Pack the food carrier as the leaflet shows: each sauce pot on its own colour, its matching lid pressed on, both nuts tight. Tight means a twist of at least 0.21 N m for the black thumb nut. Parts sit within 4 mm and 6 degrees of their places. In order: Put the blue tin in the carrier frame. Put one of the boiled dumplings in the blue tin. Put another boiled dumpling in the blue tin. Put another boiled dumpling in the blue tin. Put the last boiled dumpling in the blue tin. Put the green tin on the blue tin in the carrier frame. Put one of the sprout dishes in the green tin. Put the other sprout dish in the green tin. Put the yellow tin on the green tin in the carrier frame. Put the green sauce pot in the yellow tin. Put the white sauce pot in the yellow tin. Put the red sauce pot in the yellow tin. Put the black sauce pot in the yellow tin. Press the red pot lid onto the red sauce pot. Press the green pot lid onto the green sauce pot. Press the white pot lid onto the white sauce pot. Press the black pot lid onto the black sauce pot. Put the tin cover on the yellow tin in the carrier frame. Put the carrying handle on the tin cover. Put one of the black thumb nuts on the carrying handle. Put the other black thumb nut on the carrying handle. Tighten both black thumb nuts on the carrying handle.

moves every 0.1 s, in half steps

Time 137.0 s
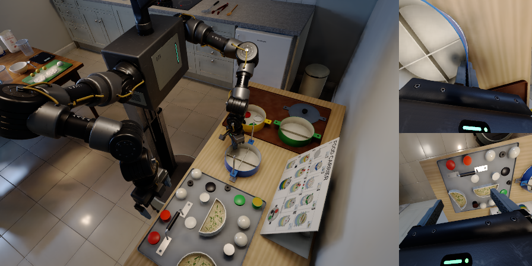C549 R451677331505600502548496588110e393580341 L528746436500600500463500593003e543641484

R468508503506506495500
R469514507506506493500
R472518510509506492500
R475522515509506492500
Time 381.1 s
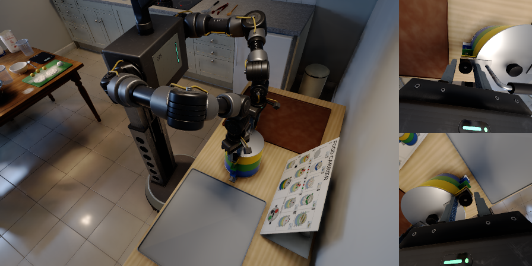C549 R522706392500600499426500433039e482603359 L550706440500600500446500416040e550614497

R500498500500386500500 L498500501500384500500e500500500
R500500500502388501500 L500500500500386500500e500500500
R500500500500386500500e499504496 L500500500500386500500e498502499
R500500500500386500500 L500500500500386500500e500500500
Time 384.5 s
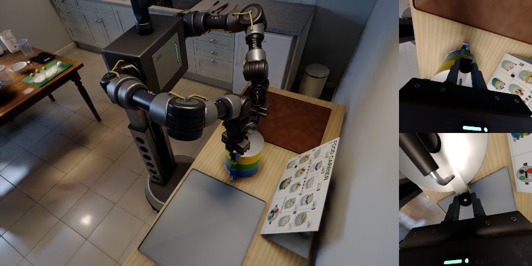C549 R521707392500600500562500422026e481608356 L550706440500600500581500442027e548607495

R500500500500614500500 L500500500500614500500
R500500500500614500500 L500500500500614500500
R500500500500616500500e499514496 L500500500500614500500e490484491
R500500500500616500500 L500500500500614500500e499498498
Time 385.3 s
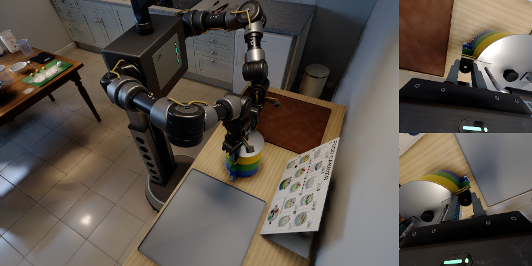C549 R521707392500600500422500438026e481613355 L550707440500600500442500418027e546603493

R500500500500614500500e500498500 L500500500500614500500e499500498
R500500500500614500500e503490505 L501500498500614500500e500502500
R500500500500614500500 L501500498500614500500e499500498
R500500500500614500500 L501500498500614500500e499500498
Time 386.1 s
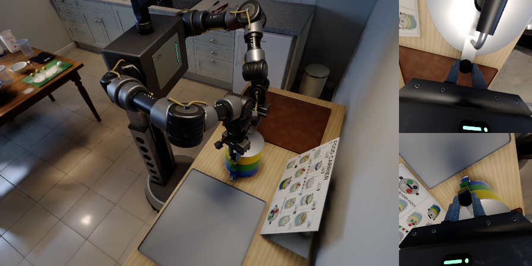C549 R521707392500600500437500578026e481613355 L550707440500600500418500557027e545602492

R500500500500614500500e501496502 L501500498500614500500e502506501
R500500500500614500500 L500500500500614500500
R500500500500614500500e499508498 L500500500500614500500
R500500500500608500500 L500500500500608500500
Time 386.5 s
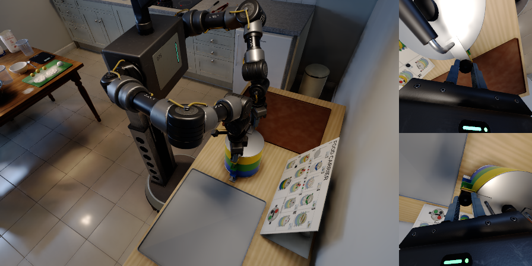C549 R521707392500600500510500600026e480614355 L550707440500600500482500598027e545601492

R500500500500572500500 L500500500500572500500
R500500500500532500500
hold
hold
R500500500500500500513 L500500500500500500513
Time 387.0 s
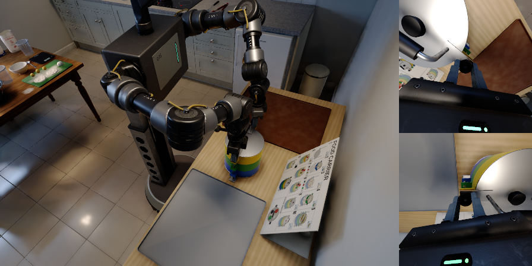C549 R521707392500600500532500595026e480615354 L550707440500600500504500600027e543599491

hold
hold
hold
R498500499500492500500 L500500500500492500500
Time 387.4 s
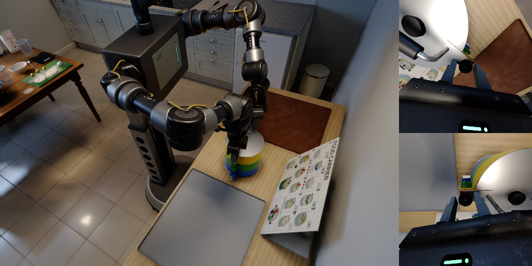C549 R522707392500600500532500595039e480615354 L550707440500600500504500600040e543599491

R498500499500456500500e503490505 L498500499500456500500
R500500500500416500500 L498500499500416500500
R501498502500392500500 L500500500500392500500
R499500502500386500500e502478507 L501500502500388500500
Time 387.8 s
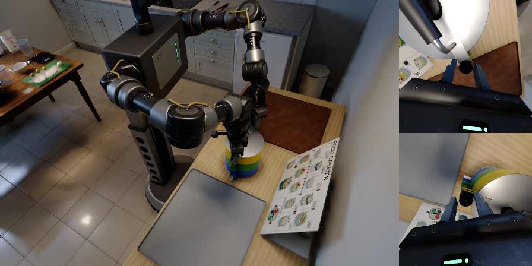C549 R521707392500600500496500600039e480613355 L550707440500600500467500594040e545602492

R499498502500384500500 L502500501500386500500
R500500500500386500500 L500500500500386500500
R500498500500386500500 L500500500500386500500
R500500500500386500500e502480507 L498500501500386500500
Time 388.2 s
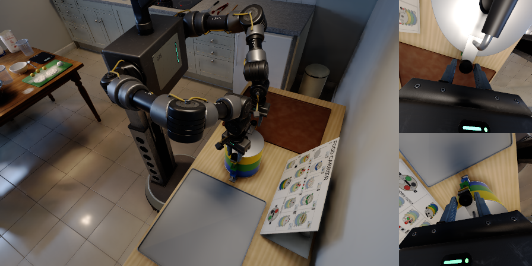C549 R522707392500600500426500567039e481610356 L550707440500600500410500544040e548608495

R498500499500386500500 L500500500500386500500
R500500500500386500500 L500500500500384500500
R499498502500384500500 L500500500502386501500
R500500500500386500500e503478511 L498500499502386501500e504508501
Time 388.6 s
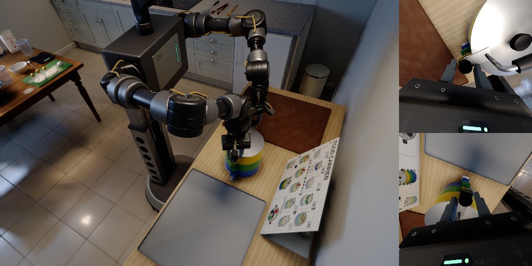C549 R521707392500600500401500486039e482606358 L550707440500600500409500458040e550614497

R500498500500384500500 L498500499500386500500
R500498500500386500500 L500498500501386498500e500498500
R499500502500388500500e499494502 L499500502501386498500e502500501
R500500500500386500500 L500498500500386500500e499496498
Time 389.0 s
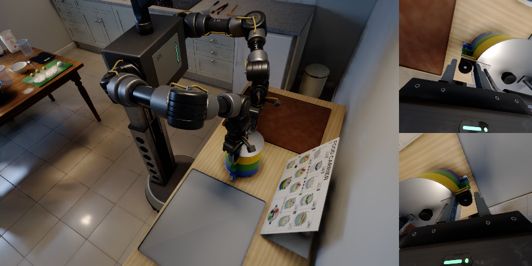C549 R522707392500600500440500420039e482602360 L550707440500600500465500406040e550614497

R498500499500386500500e498498499 L500500500500386500500e501504502
R500498500500386500500 L500500500500386500500e499500498
R500500500502386501500e495508494 L499502502500386500500e502504499
R500498500500386500500 L500498500500386500500e499498498
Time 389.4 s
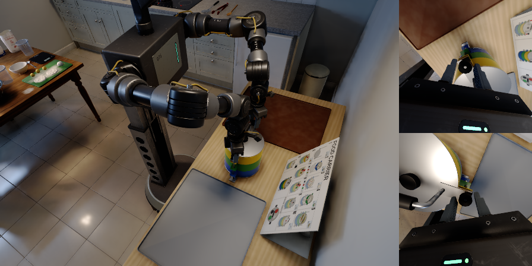C549 R522706392500600500515500401039e482602360 L550707440500600500542500409040e551615497

R498500499500386500500 L500500500500386500500e500500500
R500500500500386500500e499504498 L500498500500386500500e499494498
R500500500502386501500 L499500502500386500500e500500500
R500500500502386501500 L500500500500386500500e500500500
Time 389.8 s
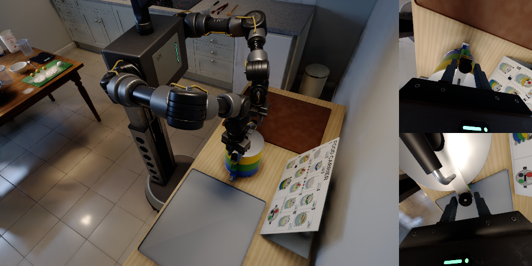C549 R521707392500600500580500440039e482603359 L550707440500600500594500465040e550614497

R500498500500386500500e500502500 L498500499500386500500e501502498
R499500502500386500500 L500500500500386500500e499498498
R500500500500386500500 L499500502500384500500
R500500500500392500500 L500500500500392500500e500500500
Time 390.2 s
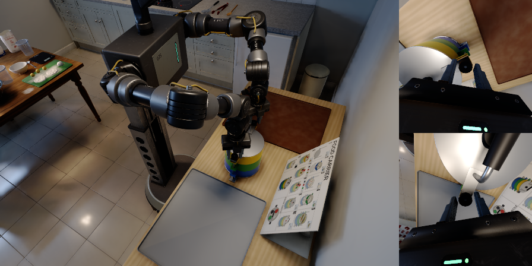C549 R521707392500600500599500515039e482602360 L550707440500600500591500542040e551615497

R500500500500430500500 L499500502500430500500
R500498500500470500500
R500498500
hold
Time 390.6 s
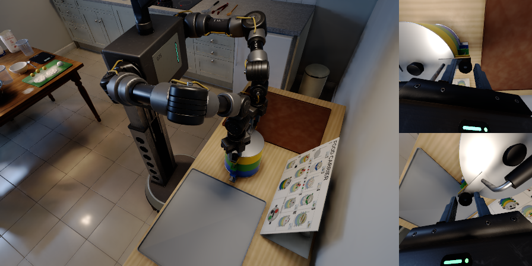C549 R521706392500600500590500544039e483600361 L550707440500600500573500568040e551615497

hold
R500500500500500500460 L500500500500500500460
hold
hold
hold
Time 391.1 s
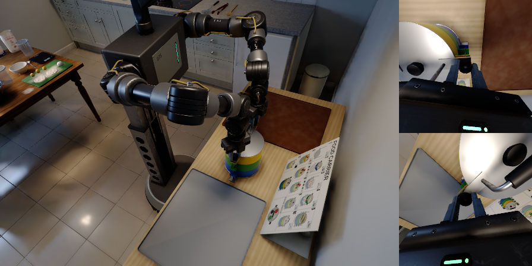C549 R521707392500600500590500545027e483600361 L550707440500600500573500568027e550615497

hold
hold
R500500500500524500500 L500500500500524500500
R500500500500566500500 L500500500500564500500e493478494
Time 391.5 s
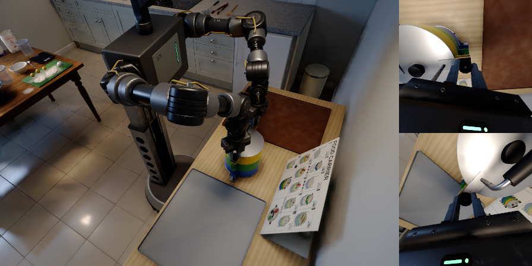C549 R521707392500600500594500535026e483601361 L550707440500600500580500560027e550615497

R500500500500600500500 L500500500500600500500
R500500500500612500500 L500500500500612500500
R500500500500614500500 L500500500500614500500
R500500500500614500500 L500500500500614500500e487470488
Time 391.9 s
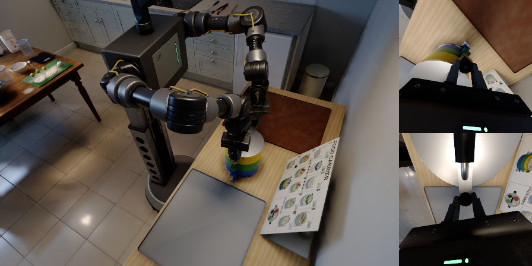C549 R521707392500600500592500461026e482605358 L550707440500600500599500489027e549609496

R500500500500614500500 L500500500500614500500
R500500500500614500500e499514496 L500500500500614500500
R500500500500614500500 L500500500500616500500
R500500500500614500500 L500500500500616500500e492484493
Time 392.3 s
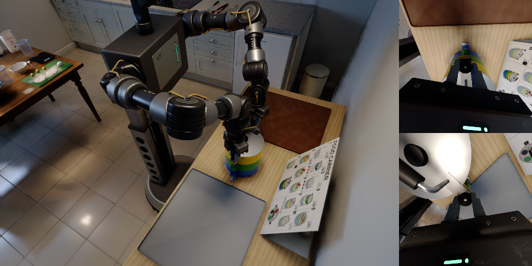C549 R521707392500600500546500411026e481608357 L550707440500600500569500428027e546604493

R500500500500614500500 L500500500500614500500e497494497
R500500500500614500500 L500500500500614500500e499500498
R500500500500614500500 L500500500500614500500e499500498
R500500500500616500500 L500500500500614500500e499500498
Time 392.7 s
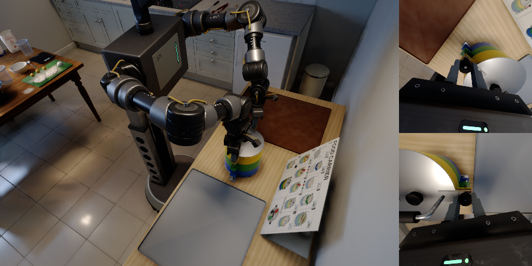C549 R521707392500600500461500408026e480611355 L550707440500600500488500401027e546603493

R500500500499614502500 L500500500500614500500e500500500
R500500500499614502500e502504501 L500500500500614500500e499500498
R500500500500614500500e503494505 L501500498500614500500e499500498
R500500500499614502500 L501500498500614500500e499500498
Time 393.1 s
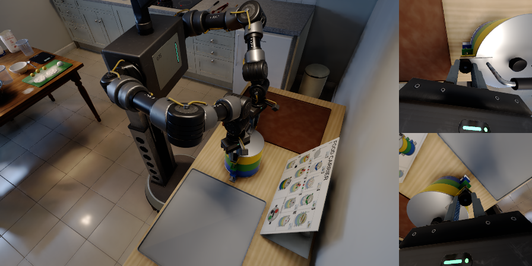C549 R521707392500600500407500462026e480613355 L550707440500600500422500438027e546603493

R500500500499614502500 L501500498500616500500e499500498
R500500500500614500500e501498502 L501500498500616500500e500502500
R498500499500616500500e501492502 L501500498500614500500e500502500
R498500499500614500500 L501500498500614500500e499500498
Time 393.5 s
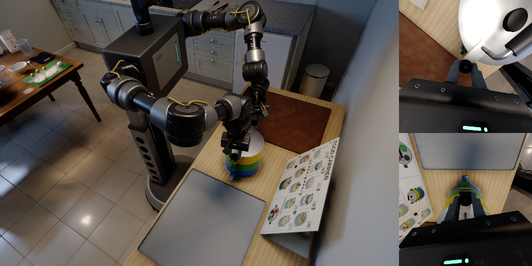C549 R521707392500600500404500529026e480612355 L550707441500600500400500502027e546603493

R498500499500614500500 L501500498500614500500e500500500
R498500499500614500500e501498502 L501500498500616500500e499498498
R498500499500616500500 L501500498500616500500e500500500
R498500499500616500500 L501500498500614500500e499500498
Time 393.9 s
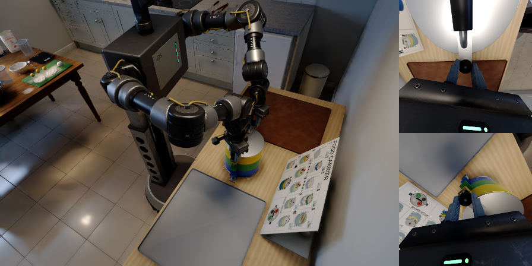C549 R521707392500600500462500593026e481613355 L550707440500600500438500579027e545602492

R498500499500614500500 L501500498500614500500e499500498
R498500499500614500500e500502500 L501500498500614500500
R498500499500590500500e503488505 L500500500500592500500
R498500499500550500500 L500500500500550500500
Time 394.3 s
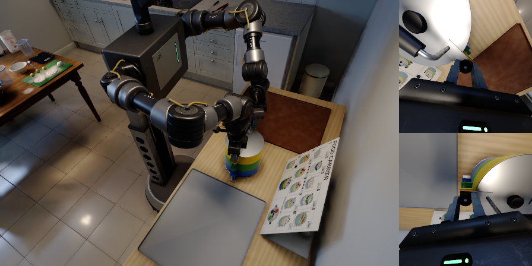C549 R521707392500600500529500596026e481614355 L550707440500600500502500600027e544601492

hold
hold
hold
R498500499500500500513 L500500500500500500513
hold
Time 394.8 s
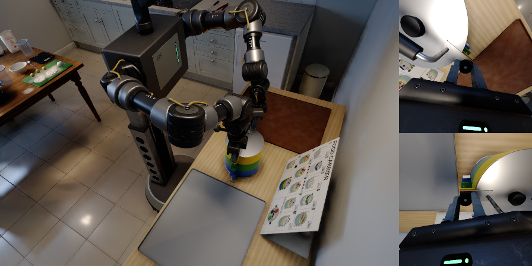C549 R521707392500600500532500595029e481613355 L550707440500600500504500600027e544600491

hold
hold
hold
L500500500
R499498502500476500500 L500500500500476500500
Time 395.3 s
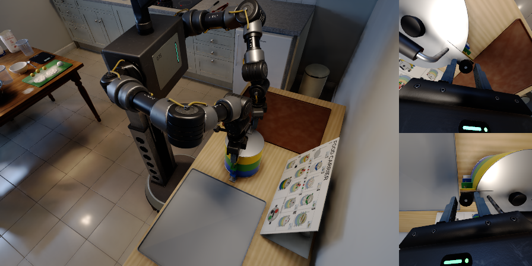C549 R521707392500600500532500595039e480613355 L550707440500600500504500600040e544600491

R500498500500434500500 L498500499500434500500
R500500500500400500500e501482504 L498500499500400500500
R500500500500388500500 L500500500500388500500
R499500502500386500500 L502500501500386500500
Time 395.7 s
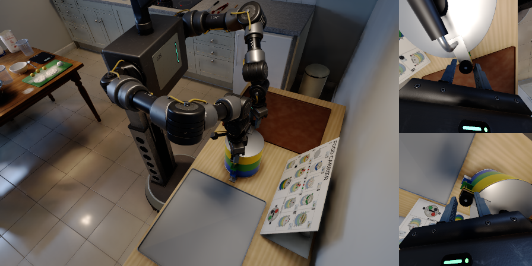C549 R521707392500600500476500597039e481611356 L550707440500600500449500586040e546604493

R499498502500386500500e503480509 L501500502500386500500
R500500500500386500500 L499500502500386500500
R500500500500386500500 L498500499500388500500
R500500500500386500500e503480509 L498500499500386500500
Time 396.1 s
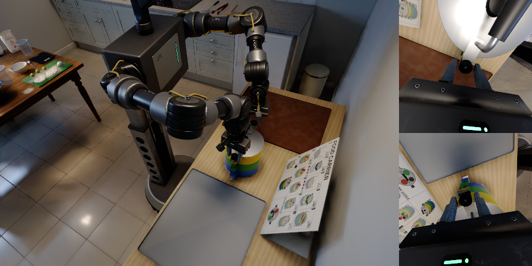C549 R521707392500600500420500559039e481607357 L550707440500600500406500535040e549610496

R500500500500386500500 L500500500500386500500
R500498500500386500500 L500500500500386500500
R500500500500386500500 L500500500502388501500e502510501
R500500500500386500500 L500500500502386499500e499500498
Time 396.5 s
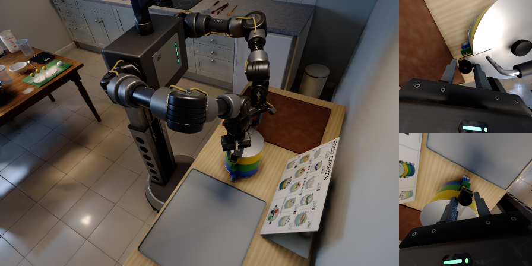C549 R521707392500600500403500475039e482604359 L550707440499600500414499449040e551615497

R498500499500386500500e501496502 L498498499501386498500e497492497
R498498499500386500500 L498498499501386498500
R500500500500386500500 L500498500500386500500e500498500
R502500501500386500500e500500500 L500500500500386500500
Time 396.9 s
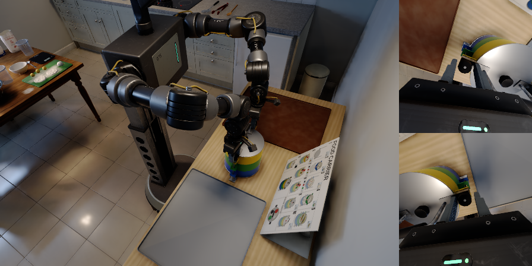C549 R521707392500600500449500414039e482602360 L550707440500600500475500403040e550615497

R501500502500386500500 L499500502500386500500e499492502
R498500499500386500500 L499502502500386500500
R498498499500386500500e497504495 L500498500500386500500e500494500
R498498499500386500500 L500500500500386500500
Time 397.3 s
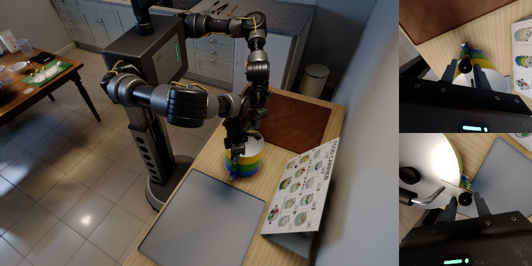C549 R521707392500600500525500403039e482602360 L550707440500600500551500414040e551615497

R500500500500386500500 L500498500500386500500e499496498
R502500501500384500500e499502498 L500502500500384500500e499496498
R499500502500386500500 L500498500500386500500e497490497
R498500499502386501500 L499500502500386500500e499500498
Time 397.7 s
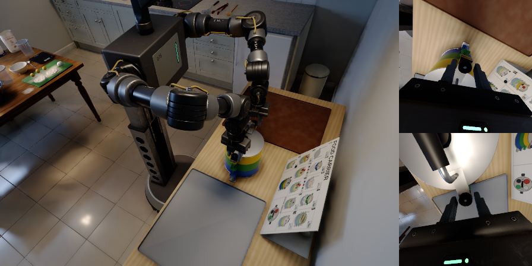C549 R521707392500600500586500449039e482603359 L550707440500600500597500475040e550614497

R500498500500386500500e499500498 L500498500500386500500e500500500
R500500500500386500500 L499500502500386500500e500500500
R500502500500386500500 L500500500500386500500e500502500
R500500500500408500500 L500500500500410500500
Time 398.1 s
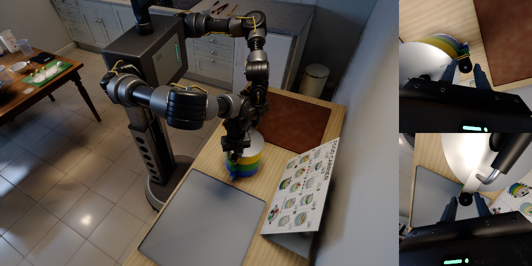C549 R521707392500600500599500515039e482602360 L550707440500600500591500542040e550614497

R499498502500452500500 L500500500500452500500
R499498502500486500500
R500498500 L500498500500498500500
hold
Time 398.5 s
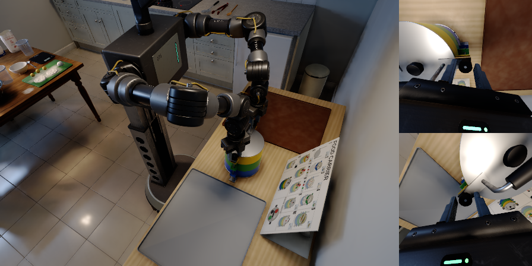C549 R521707392500600500589500545039e482601361 L550707440500600500573500568040e551616497

hold
R500500500500500500460 L499500502500500500460
hold
hold
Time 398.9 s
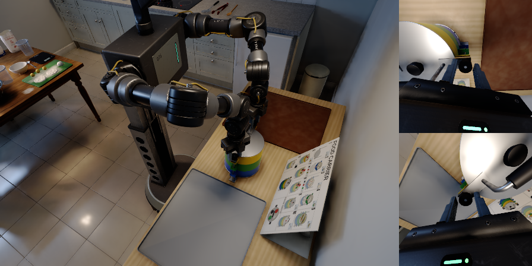C549 R521707392500600500589500545035e482601361 L550707440500600500573500568030e551616497

hold
L500500500
hold
R500500500500508500500 L500500500500508500500
R500500500500544500500 L500500500500544500500
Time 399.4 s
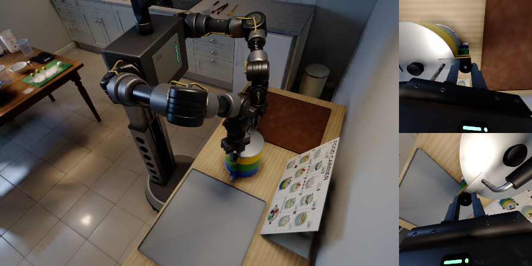C549 R521707392500600500590500544026e482601360 L550707440500600500574500567027e551615497

R500500500500584500500 L500500500500584500500e493476494
R500500500500610500500 L500500500500608500500
R500500500500614500500 L500500500500614500500
R500500500500614500500 L500500500500614500500e490474491
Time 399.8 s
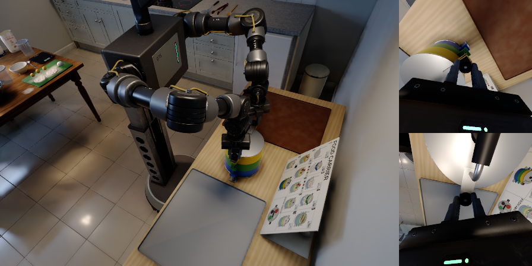C549 R521707392500600500598500480026e482605358 L550707440500600500600500508027e549611496

R500500500500614500500 L500500500500614500500
R500500500500614500500 L500500500500614500500e485466487
R500500500500614500500 L500500500500614500500
R500500500500614500500e499514496 L500500500500614500500
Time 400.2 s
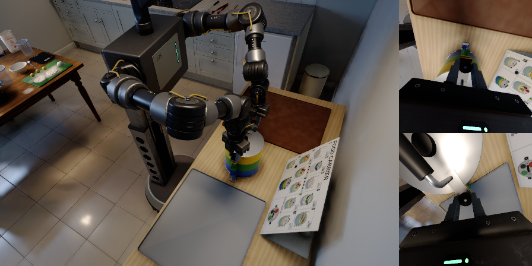C549 R521707392500600500556500417026e481609357 L550707440500600500576500435027e547605494

R500500500500614500500 L500500500500614500500e492488491
R500500500500614500500 L500500500500614500500e495496494
R500500500500614500500 L500500500500614500500e499502498
R500500500500616500500 L500500500500616500500e499500498
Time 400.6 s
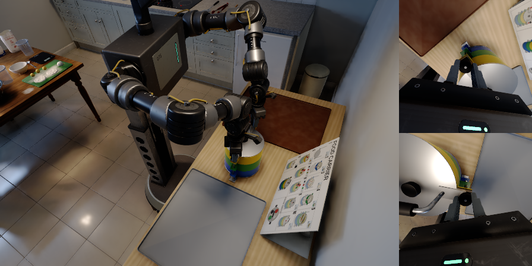C549 R521707392500600500490500400026e481612355 L550707440500600500518500402027e546603493

R500500500500614500500 L500500500500614500500e499500498
R500500500500614500500e500504500 L500500500500614500500e501502498
R500500500500614500500e501494502 L501500498500614500500
R500500500500616500500 L501500498500614500500e499500498
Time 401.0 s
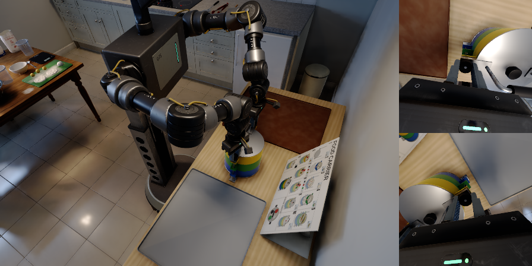C549 R521707392500600500417500445026e481613355 L550707440500600500435500424027e545603492

R500500500500614500500 L501500498500614500500e502506501
R500500500500614500500e500498500 L501500498500614500500
R500500500500614500500e501492502 L501500498500614500500e500500500
R500500500500614500500 L501500498500614500500e500502500
